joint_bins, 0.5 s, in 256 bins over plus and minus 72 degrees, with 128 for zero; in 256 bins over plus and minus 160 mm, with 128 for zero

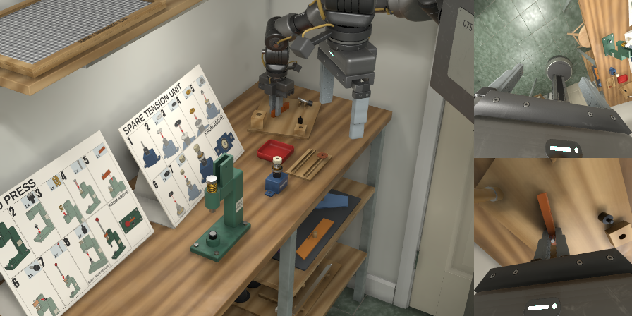R joints 42 68 -85 37 -50 20 32, 303 -770 28, 0 0 -100, -55 84 0, 12. L joints 142 8 -145 63 -84 63 122, 576 262 618, 0 0 -100, 0 -100 0, 110. Torso joints 931. Camera 1035 1192 1189, -25 -80 -54, -96 29 0

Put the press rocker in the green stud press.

131 137 133 147 121 122 131 0 128 128 128 128 128 128 128 255 128
